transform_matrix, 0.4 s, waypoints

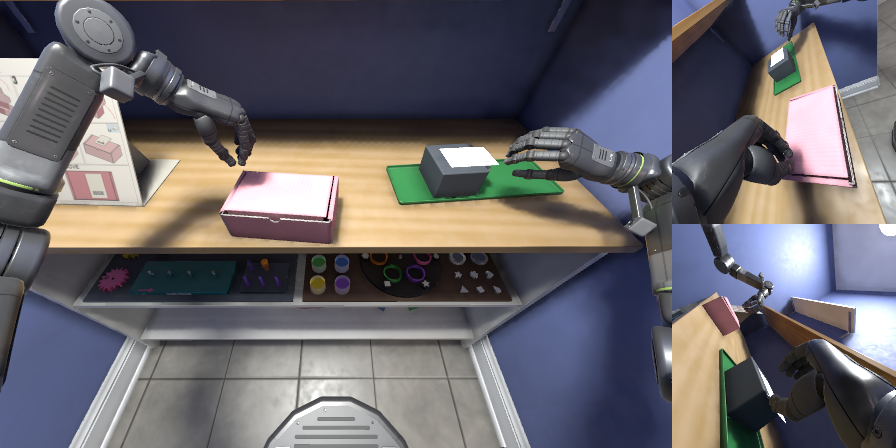R 580 -375 962, 57 61 -55, -6 69 72, 37, tips 15 21 124, 21 73 125, 4 73 125, -12 74 122, -27 75 109. L 556 191 996, 0 0 -100, -39 92 0, 3, tips 15 -38 124, 21 -55 126, 4 -56 126, -12 -56 122, -27 -58 109. Base. Head 0 40. Camera 156 -1 1266, 65 0 -76, 0 -100 0
right matrix: -0.821 -0.058 0.567 0.580 0.376 0.693 0.615 -0.375 -0.429 0.718 -0.548 0.962; gripper: 0.037; thumb: 0.015 0.021 0.124; index: 0.021 0.073 0.125; middle: 0.004 0.073 0.125; ring: -0.012 0.074 0.122; little: -0.027 0.075 0.109
left matrix: -0.923 -0.385 0.000 0.556 -0.385 0.923 -0.003 0.191 0.001 -0.002 -1.000 0.996; gripper: 0.003; thumb: 0.015 -0.038 0.124; index: 0.021 -0.055 0.126; middle: 0.004 -0.056 0.126; ring: -0.012 -0.056 0.122; little: -0.027 -0.058 0.109
base: 0.000 0.000 0.000
head: 0.002 0.698

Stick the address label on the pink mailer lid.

right matrix: -0.822 -0.058 0.567 0.617 0.376 0.693 0.615 -0.364 -0.429 0.719 -0.548 0.934; gripper: 0.029; thumb: 0.015 0.029 0.123; index: 0.021 0.069 0.125; middle: 0.004 0.071 0.125; ring: -0.012 0.070 0.122; little: -0.027 0.072 0.109
left gripper: 0.002; middle: 0.004 -0.056 0.125
